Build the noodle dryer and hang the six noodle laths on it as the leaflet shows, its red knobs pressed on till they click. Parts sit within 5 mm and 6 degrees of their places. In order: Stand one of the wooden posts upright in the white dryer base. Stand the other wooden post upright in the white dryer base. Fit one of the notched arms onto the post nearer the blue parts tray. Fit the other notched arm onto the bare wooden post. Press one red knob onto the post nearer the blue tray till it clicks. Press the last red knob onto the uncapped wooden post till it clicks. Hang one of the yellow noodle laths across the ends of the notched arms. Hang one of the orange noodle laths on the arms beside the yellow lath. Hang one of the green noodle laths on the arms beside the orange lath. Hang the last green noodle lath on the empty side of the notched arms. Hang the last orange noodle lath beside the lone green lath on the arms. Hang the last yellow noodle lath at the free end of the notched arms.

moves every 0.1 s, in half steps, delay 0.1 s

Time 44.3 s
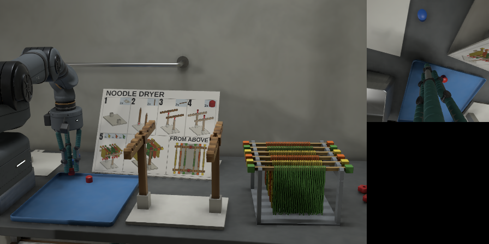C516 R407638613500600501564499577020e406544556

R545426454
R553424447
R554426446
R555428444
R558430441
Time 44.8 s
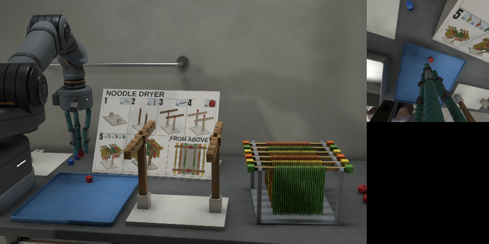C516 R418619602501600502564498577020e417523544

R559434439
R562436439
R563442437
R564444436
R565446434
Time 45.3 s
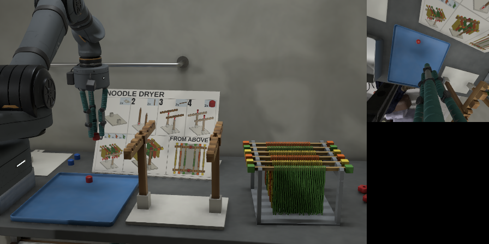C516 R436599584500600502564498576020e428506528

R567448433496500499500
R568454431
R569458432
R572464432
R572470432e534486446
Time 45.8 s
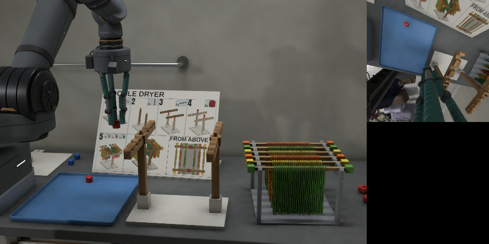C516 R454585565501600500564499577020e437495511

R565480439
R552488452
R534496468
R521500483
R510500493
